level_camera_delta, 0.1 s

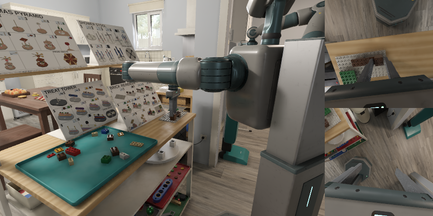R 582 154 1257, 0 100 0, 91 0 42, 128. L 68 406 1173, 0 100 0, -47 0 -88, 42. Base. Camera 458, 0 30 95, 100 1 0

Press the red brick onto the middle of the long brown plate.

R500500500500500500500 L494472495 B500500500
